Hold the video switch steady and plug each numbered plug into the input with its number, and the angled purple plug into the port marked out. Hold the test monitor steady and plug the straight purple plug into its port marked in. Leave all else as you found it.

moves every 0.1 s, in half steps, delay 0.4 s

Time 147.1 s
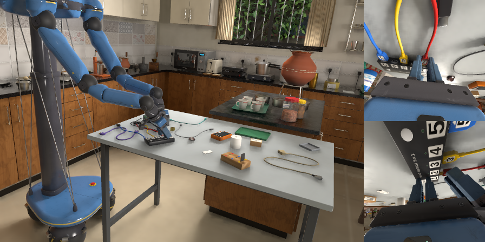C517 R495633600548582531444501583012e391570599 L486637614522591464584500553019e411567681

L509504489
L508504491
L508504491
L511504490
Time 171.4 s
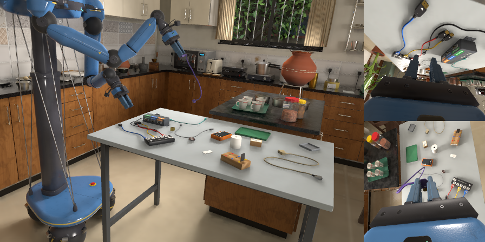C517 R506529637561579490461519410019e415539630 L433611654558577473542500591031e352588730

hold
hold
hold
hold
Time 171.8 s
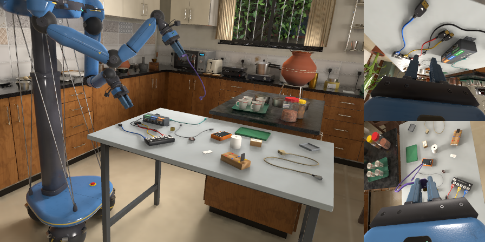C517 R506529637561579490461519410019e415539630 L433611654558577473542500591031e352588730

hold
hold
hold
B499497503
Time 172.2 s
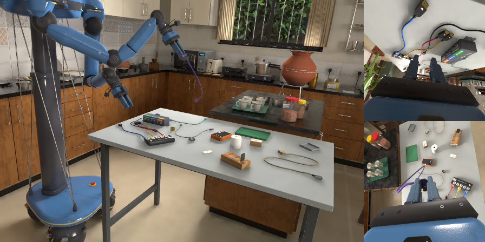C517 R506529637561579490461519410019e415539630 L433611654558577473542500591031e352588730

B496489508
B493480514
B490472520
L494496494501500498500 B488464526
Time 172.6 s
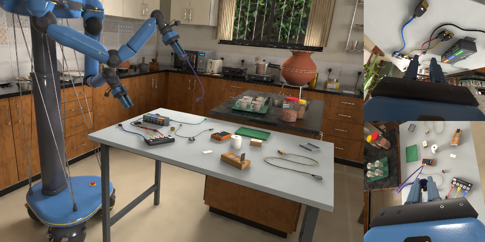C517 R506529637561579490461519410019e415539630 L433611654558577473542500591031e352588730

B486458530
B485454533
B484452535
B484451536
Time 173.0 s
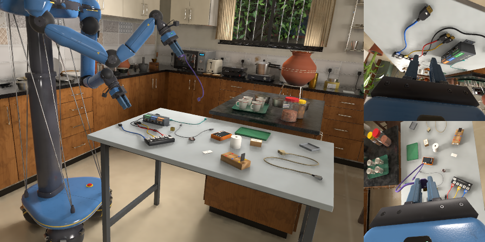C517 R503529639561579492465518408019e412539627 L429611651559577475538501592031e345588724

B484452536
B485454534
B486458530
B488465526
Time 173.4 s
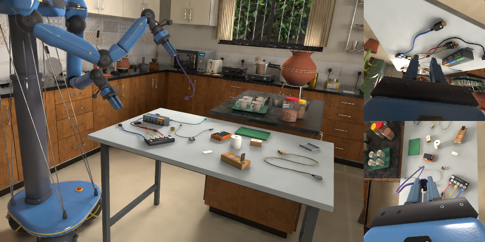C517 R494529637562578499474519405019e405539617 L419611643561577481529500596031e328588707

B490472521
B492479515
B496488509
B499495504
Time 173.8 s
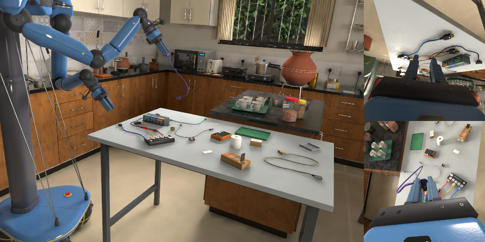C517 R485529636562578505484519403019e398539607 L410611634563577488519500598031e313588689

B501495504
B503488509
B505479515
L500500493 B506471520
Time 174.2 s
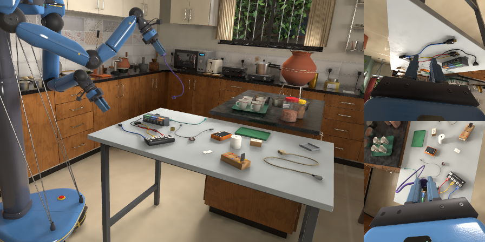C517 R481529635561578509489519402019e396539602 L406611629564577491514500599031e306588679

B508464525
B510458531
B512452535
B513448538
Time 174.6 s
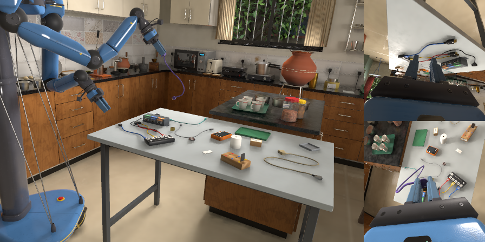C517 R482529637561579510492518402019e397539600 L407611628564577492511501599031e306588674

B514443542
B515439545
B517436547
B517435548
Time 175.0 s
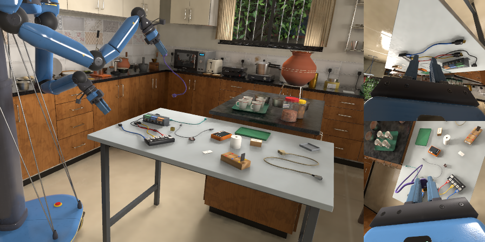C517 R484529633560578516501519402019e404539590 L410611618564577499502500600031e305588656

B517433549
B517433549
B517435548
B517436547
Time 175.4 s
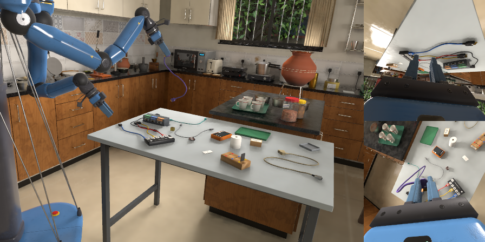C517 R488529632557578524514519403019e415539578 L418611607564577508488500599031e308588630

B516438546
B515442543
B513446539
B512451536
